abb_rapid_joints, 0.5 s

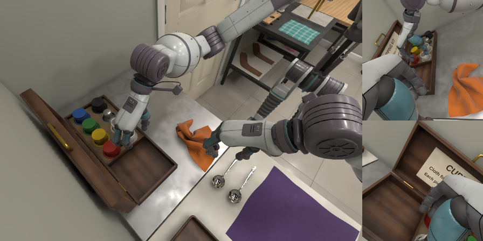R joints 41 31 -13 91 33 -77 5, 781 -352 112, 0 -1 -100, 99 11 0, 61, tips 21 18 154, 30 99 155, 5 99 155. L joints 79 29 -72 100 71 -64 3, 664 -83 212, 0 2 -100, -44 90 2, 46, tips 21 -24 153, 30 -91 155, 6 -91 154. Torso joints 554. Base. Camera 931 -65 674, -45 -32 -83, -68 73 8
T_ROB_R: MoveAbsJ [41.4,31.3,-13.1,90.5,33.1,-77.4,5.5], vmax, fine, tool0;
T_ROB_R: g_MoveTo 60.7;
T_ROB_R: Set_thumb [21.2,17.7,153.6];
T_ROB_R: Set_index [30.3,98.5,155.0];
T_ROB_R: Set_middle [5.4,98.9,154.9];
T_ROB_L: MoveAbsJ [79.5,28.8,-72.3,99.6,71.1,-64.0,2.5], vmax, fine, tool0;
T_ROB_L: g_MoveTo 46.5;
T_ROB_L: Set_thumb [21.5,-23.8,153.2];
T_ROB_L: Set_index [29.7,-90.5,154.9];
T_ROB_L: Set_middle [6.0,-90.7,154.5];
Set_torso [553.7];
Set_base [0.0,0.0,0.0];

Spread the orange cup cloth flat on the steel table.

T_ROB_R: MoveAbsJ [30.0,33.9,-12.0,109.6,35.3,-82.3,9.2], vmax, fine, tool0;
T_ROB_R: g_MoveTo 61.0;
T_ROB_R: Set_thumb [21.3,18.2,153.6];
T_ROB_R: Set_index [30.2,99.2,154.9];
T_ROB_R: Set_middle [5.4,98.8,154.9];
T_ROB_L: MoveAbsJ [77.0,23.2,-73.5,87.7,88.7,-65.7,-36.7], vmax, fine, tool0;
T_ROB_L: g_MoveTo 35.0;
T_ROB_L: Set_thumb [21.5,-27.1,153.3];
T_ROB_L: Set_index [29.7,-88.2,153.9];
T_ROB_L: Set_middle [6.0,-87.6,154.5];
Set_base [0.1,0.0,0.0];
